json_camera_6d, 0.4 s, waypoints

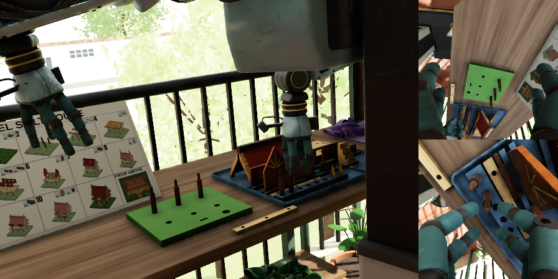R 219 69 1003, 11 97 22, -3 -22 97, 21, tips 19 -19 131, 19 19 131, -19 19 131, -19 -18 131. L -272 1 738, 25 89 37, -73 -8 68, 112, tips 19 66 131, 19 -66 131, -19 -66 131, -19 66 131. Base. Camera 398, -11 -97 -23
{"right": {"position": [0.219, 0.069, 1.003], "rotation": [-0.994, 0.112, -0.005, -0.030, -0.223, 0.974], "gripper": 0.021, "thumb": [0.019, -0.019, 0.131], "index": [0.019, 0.019, 0.131], "middle": [-0.019, 0.019, 0.131], "ring": [-0.019, -0.018, 0.131]}, "left": {"position": [-0.272, 0.001, 0.738], "rotation": [-0.637, 0.439, -0.634, -0.731, -0.082, 0.678], "gripper": 0.112, "thumb": [0.019, 0.066, 0.131], "index": [0.019, -0.066, 0.131], "middle": [-0.019, -0.066, 0.131], "ring": [-0.019, 0.066, 0.131]}, "base": [0.000, 0.000, 0.000]}

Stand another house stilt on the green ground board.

{"right": {"position": [0.221, 0.086, 1.007], "rotation": [-0.994, 0.110, -0.007, -0.032, -0.224, 0.974], "gripper": 0.021, "thumb": [0.019, -0.018, 0.131], "index": [0.019, 0.018, 0.131], "middle": [-0.019, 0.018, 0.131], "ring": [-0.019, -0.019, 0.131]}, "left": {"position": [-0.272, 0.001, 0.737], "rotation": [-0.632, 0.440, -0.638, -0.735, -0.079, 0.673], "gripper": 0.111, "thumb": [0.019, 0.066, 0.131], "index": [0.019, -0.065, 0.131], "middle": [-0.019, -0.065, 0.131], "ring": [-0.019, 0.066, 0.131]}, "base": [0.000, 0.000, 0.000]}
